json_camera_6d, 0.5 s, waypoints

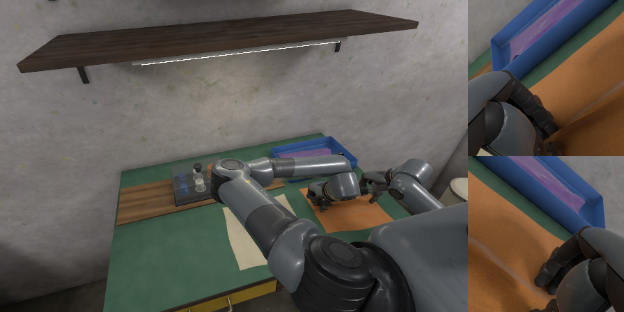R 501 145 933, 3 79 61, -25 -59 77, 26, tips 16 17 123, 25 59 125, 6 60 124, -13 40 67. L 314 179 900, 5 79 61, 24 58 -78, 9, tips 16 -29 124, 24 -53 125, 6 -57 125, -13 -40 67. Base. Camera 715, -4 -80 -61
{"right": {"position": [0.501, 0.145, 0.933], "rotation": [-0.968, 0.174, -0.181, -0.249, -0.588, 0.769], "gripper": 0.026, "thumb": [0.016, 0.017, 0.123], "index": [0.025, 0.059, 0.125], "middle": [0.006, 0.060, 0.124], "ring": [-0.013, 0.040, 0.067]}, "left": {"position": [0.314, 0.179, 0.900], "rotation": [0.969, -0.184, 0.164, 0.242, 0.582, -0.777], "gripper": 0.009, "thumb": [0.016, -0.029, 0.124], "index": [0.024, -0.053, 0.125], "middle": [0.006, -0.057, 0.125], "ring": [-0.013, -0.040, 0.067]}, "base": [0.000, 0.000, 0.000]}

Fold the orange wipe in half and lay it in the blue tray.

{"right": {"position": [0.502, 0.147, 0.936], "rotation": [-0.968, 0.173, -0.181, -0.249, -0.594, 0.765], "gripper": 0.016, "thumb": [0.017, 0.017, 0.123], "index": [0.023, 0.049, 0.124], "middle": [0.006, 0.050, 0.125], "ring": [-0.013, 0.041, 0.067]}, "left": {"position": [0.313, 0.180, 0.903], "rotation": [0.969, -0.179, 0.171, 0.244, 0.579, -0.778], "gripper": 0.000, "thumb": [0.017, -0.041, 0.124], "index": [0.024, -0.048, 0.124], "middle": [0.006, -0.048, 0.125], "ring": [-0.013, -0.040, 0.067]}, "base": [0.000, 0.000, 0.000]}
